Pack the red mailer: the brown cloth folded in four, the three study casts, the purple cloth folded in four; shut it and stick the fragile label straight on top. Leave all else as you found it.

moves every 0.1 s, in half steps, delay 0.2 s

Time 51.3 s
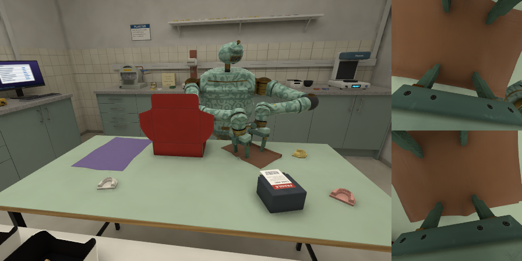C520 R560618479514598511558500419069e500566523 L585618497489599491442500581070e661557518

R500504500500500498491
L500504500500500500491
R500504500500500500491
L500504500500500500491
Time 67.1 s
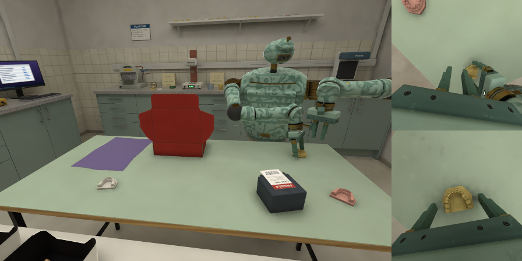C520 R636616478519597483434500425097e555566502 L639584450500600500440500580024e710531460

hold
hold
R500500500500500498493
R500498500
hold
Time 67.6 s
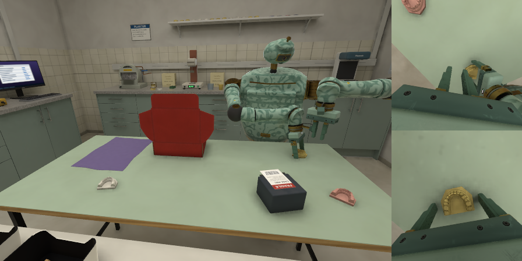C520 R636618478519597483434500425097e555566502 L639584451500600500440500580024e710531460

R502498502500500500493
hold
R500498502500500500493
hold
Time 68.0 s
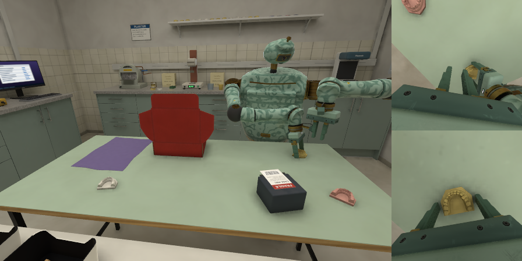C520 R636618477519597483434500425083e555567502 L639584450500600500440500580024e710531460

R500498500500500500493
hold
R500500502500500500493
hold
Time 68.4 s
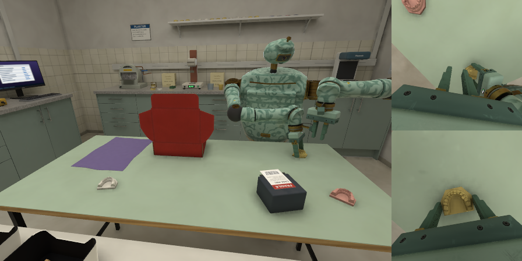C520 R636618478519597483434500425071e555566502 L639584450500600500440500580024e710531460

hold
R500498500500500500504
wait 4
R502486502
R500472502e500490496
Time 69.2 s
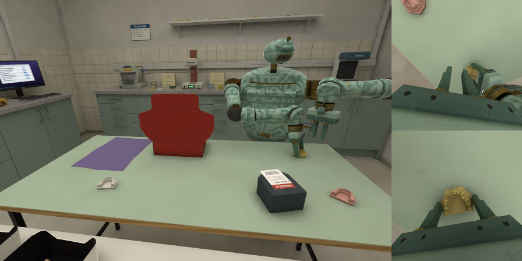C520 R636618477519597483434500425071e555566502 L639584450500600500440500580024e710531460

R496452502500498500500
R488436503
R469430511500496500500
R447432516500492500500
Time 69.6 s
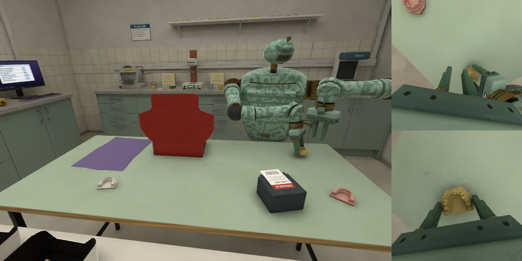C520 R636613478520597483434500425071e555564501 L639584450500600500440500580024e710531460

R425436520500490500500
R414440523500490502500
R408450526500488502500e412474527
R404462528502486502500e409486538
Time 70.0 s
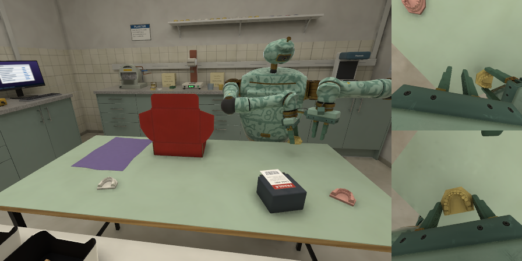C520 R628600480521596483437500422071e544554501 L639584450500600500440500580024e710531460

R398478528502486500500e406498548
R394490529500486500500e404506558
R392498531500486502500e407512568
R392500531500486502500
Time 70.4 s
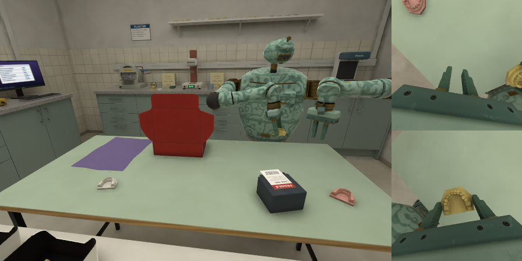C520 R606590486522596486446500416071e524550509 L639584450500600500440500580024e710531460

R392502531500486502500
R390502531500486502500
R390502529502486502500
R392500529500486502500e440510603
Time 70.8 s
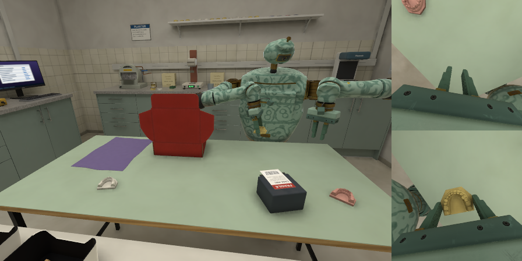C520 R583589492523596488455499411071e505553525 L639584450500600500440500580024e710531460

R392500531500488500500e450510606
R390502531500486502500
R390504529500486502500
R390504527500486502500
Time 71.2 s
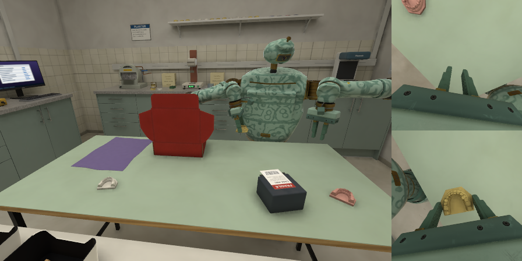C520 R560589498525596490464500407071e492555547 L639584450500600500440500580024e710531460

R388508525500486502500
R387510521500486502500
R389508515502488500500
R390506509502488502500
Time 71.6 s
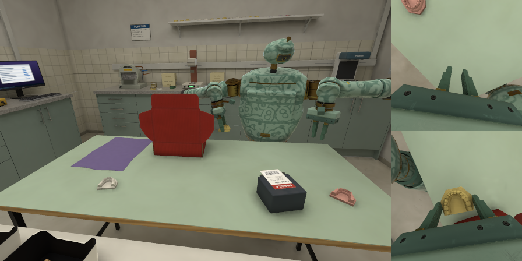C520 R537590504525597493474499403071e486553568 L639584450500600500440500580024e710531460

R392500499500490502500
R395498488500494502500
R402504484500496502500
R414518483500496502500
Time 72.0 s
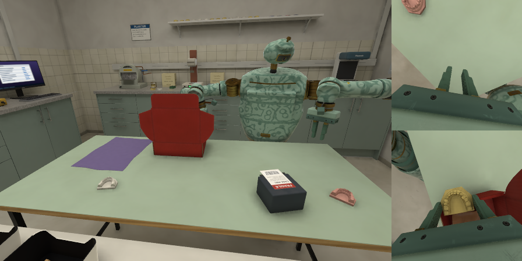C520 R514591506526596496483500401071e485552577 L639584450500600500440500580024e710531460

R443546489
R469574492498498502500
R488584497
R496580500
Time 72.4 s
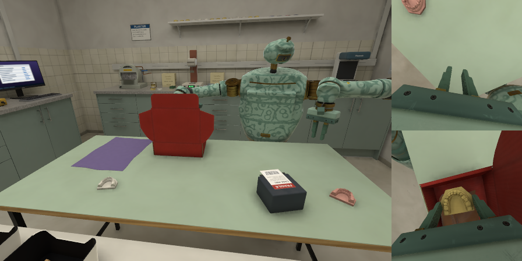C520 R496595502526596497486501401071e486553575 L639584450500600500440500580024e710531460

R500562500
R502542500
R502524500
R502514502
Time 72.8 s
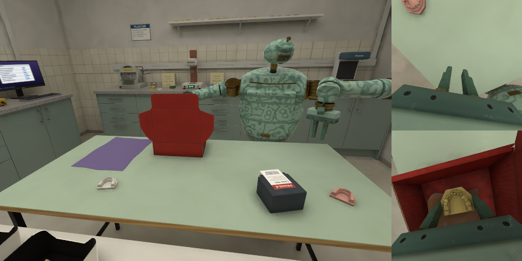C520 R495611502526597496487500401071e487559576 L639584450500600500440500580024e710531460

R500506502
hold
hold
hold
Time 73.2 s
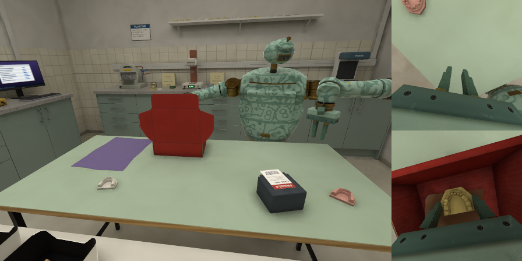C520 R495615502526597496487500401071e487561576 L639584450500600500440500580024e710531460

R500500502500500500526 L499504488500500500540
L498508470500500500540
R500490500 L495516444502498500540
R500472500 L496522422500498500534
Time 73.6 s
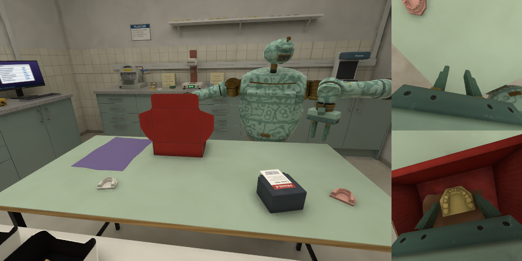C520 R495615502526597496487500401097e487561576 L639584449500600500440500580051e710531460

R502446500 L495524408500498500500
R502424500 L494522400498496500500
R500412500 L492518396498494500500
R500414502 L492516396498494502500
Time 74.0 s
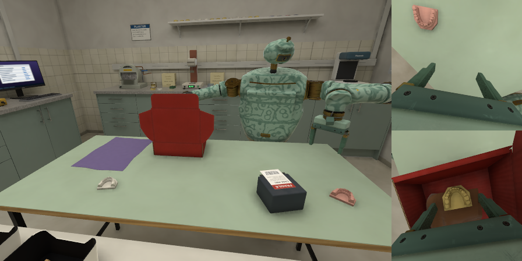C520 R495607502525597496486500401097e487559576 L638589432501600501439499579098e706535457

R500434502 L494520398498494502500
R502458502 L494528402498494500500
R502480500 L493536410
L493540418496496500500
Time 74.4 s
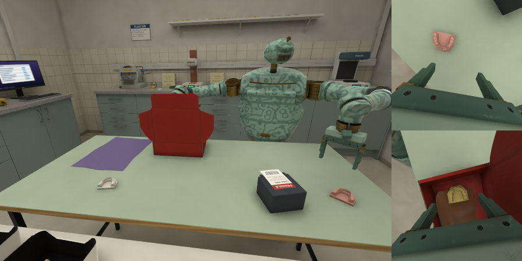C520 R495591502525597496486499401097e486553575 L637593410500600502435499576098e696539453

L495532440
L497522462
R500498502 L499510482498500500500
hold
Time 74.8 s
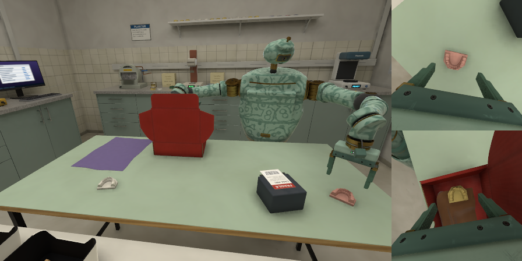C520 R495590502525597496486500401097e485552574 L636600396500600501434499575098e682544451

hold
L500498500
hold
L500500500
L500514502
L498532504
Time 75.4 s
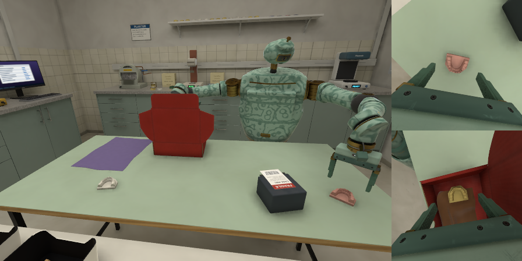C520 R495590502525597496486500401097e485552574 L636602393500600500434500575098e679545450

L498552506
L498562504
L500558504
L500546502
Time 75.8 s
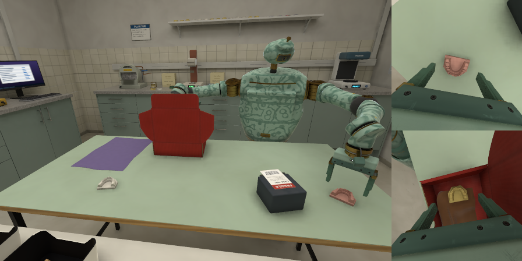C520 R495590502525597496486500401097e485552574 L635608394500600500434500575098e679548451

L500530502
L500516502
L500506500
hold
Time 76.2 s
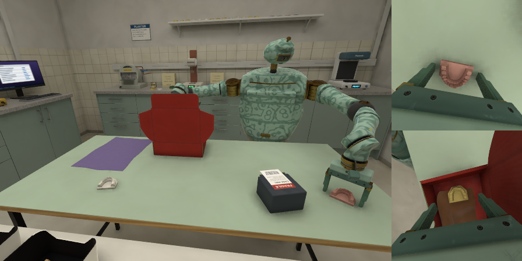C520 R495590502525597496486500401097e485552574 L635619394500600500434500575097e678554451

hold
L500502500500500502493
L500496502
L500496502502500502493
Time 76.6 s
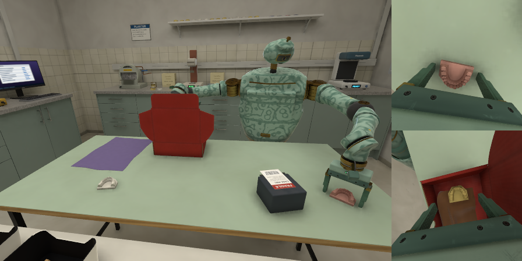C520 R495590502525597496486500401097e485552574 L635619394501600500434501575097e678554451

hold
L500498500500500500493
hold
L500498502500500500493
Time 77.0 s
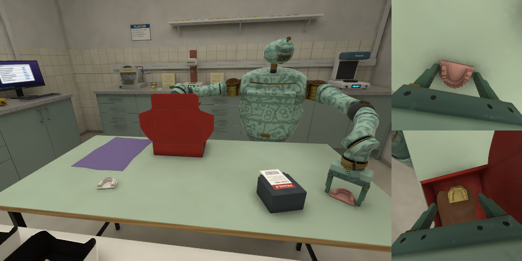C520 R495590502525597496486500401097e485552574 L635619394500600500434500575084e678554451

hold
L500498502500500500493
hold
hold
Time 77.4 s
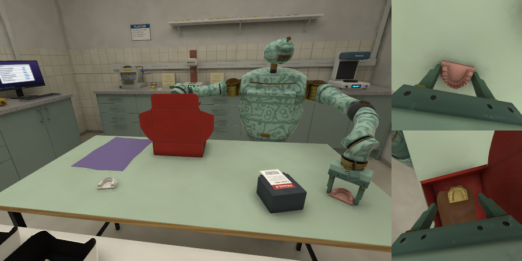C520 R495590502525597496486500401097e485552574 L635619394500600500434500575072e678554451

L502486500500500500504
L502470500
L500448504
L501432512500502500500
L502420528500504500500
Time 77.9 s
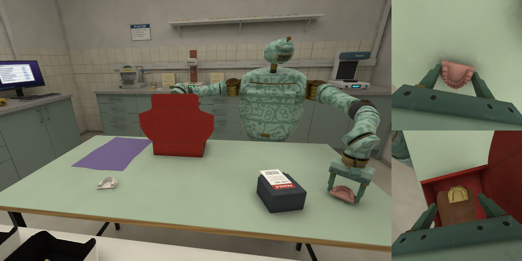C520 R495590502525597496486500401097e485552574 L635615394500600500434500575071e679552451

L504418546500506500500
L503424566500510500500
L504438580502512500500
L506460594502514500500e559468515
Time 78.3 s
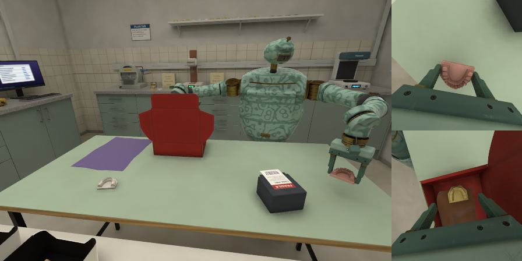C520 R495590502526597496486500401097e485552574 L635598401500600499436501577071e686545451

L507480606502514500500
L505492612502516500500
L505496612502516500500
L507496614502516500500
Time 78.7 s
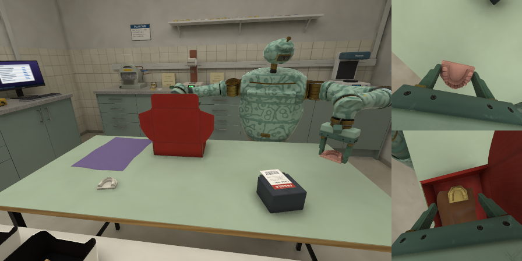C520 R495590502526597496486500401097e485552574 L636591421500600499444501583071e699538454

L507494614504516498500
L505486612504516498500
L505478610502514500500
L507474606502512500500
